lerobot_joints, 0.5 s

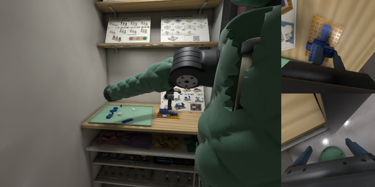R joints 60 39 -99 144 -146 98 -76, 424 -61 24, 34 0 -94, 0 -100 0, 110. L joints 46 63 -53 116 71 -95 -27, 663 376 90, 0 0 -100, -96 -29 0, 30. Torso joints 759. Base. Camera -504 241 472, 92 31 -22, 32 -95 0
{"right_j1.pos": 59.7, "right_j2.pos": 38.7, "right_j3.pos": -98.9, "right_j4.pos": 143.5, "right_j5.pos": -146.2, "right_j6.pos": 98.3, "right_j7.pos": -76.1, "right_grip.pos": 100, "left_j1.pos": 45.7, "left_j2.pos": 62.5, "left_j3.pos": -52.6, "left_j4.pos": 115.9, "left_j5.pos": 71.3, "left_j6.pos": -94.9, "left_j7.pos": -27.1, "left_grip.pos": 28, "t1.pos": 758.6, "forward.pos": 0.0, "left.pos": 0.0, "turn_left.pos": 0.0}

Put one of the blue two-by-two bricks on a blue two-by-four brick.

{"right_j1.pos": 59.6, "right_j2.pos": 38.5, "right_j3.pos": -99.0, "right_j4.pos": 143.5, "right_j5.pos": -146.3, "right_j6.pos": 98.4, "right_j7.pos": -76.0, "right_grip.pos": 100, "left_j1.pos": 49.3, "left_j2.pos": 56.0, "left_j3.pos": -55.5, "left_j4.pos": 112.2, "left_j5.pos": 69.3, "left_j6.pos": -97.0, "left_j7.pos": -32.4, "left_grip.pos": 19, "t1.pos": 759.1, "forward.pos": 0.0, "left.pos": 0.0, "turn_left.pos": 0.0}
